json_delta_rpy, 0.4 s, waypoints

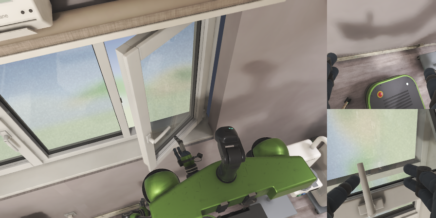R 361 71 1387, 96 14 -23, -24 5 -97, 66, tips 0 -42 146, 12 41 147, -12 41 147. L 294 275 806, 54 -42 -73, -34 -90 27, 126, tips 0 75 145, 12 -74 147, -12 -74 147. Camera -248 267 2551, 58 -13 -80, -29 -96 -5

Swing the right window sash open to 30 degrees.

{"done": true}
